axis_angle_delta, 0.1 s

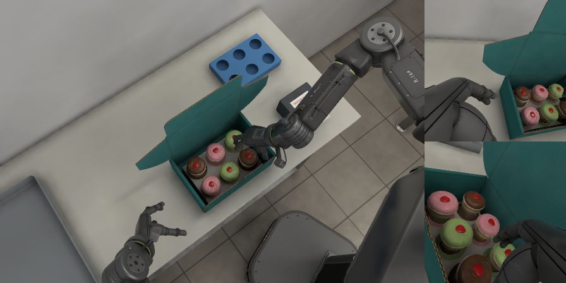R 451 -85 128, -8 9 -99, 98 19 -7, 80, tips 12 -7 104, 20 84 105, 5 85 106, -8 34 52, -18 33 47. L 512 213 256, -44 -60 -67, -89 23 39, 81, tips 13 10 103, 20 -89 104, 5 -89 106, -8 -34 56, -18 -32 50. Base. Camera 371 253 1139, 18 -28 -94, -83 -55 1

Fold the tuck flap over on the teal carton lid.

right position: 0.3 -0.3 1.6; rotation: 0.37 0.46 -0.80 17.5; gripper: 8.1; thumb: 0.0 -0.3 -0.1; index: 0.0 0.5 -0.1; middle: 0.0 0.4 0.0; ring: 0.0 0.0 0.2; little: 0.0 0.0 0.2
left position: 0.3 -0.5 0.4; rotation: -0.26 0.66 0.71 17.6; thumb: 0.0 0.0 0.0; index: 0.0 -0.1 0.0; middle: 0.0 0.0 0.0; ring: 0.0 0.0 -0.1; little: 0.0 0.0 0.0
base: 0.0 0.0 0.0
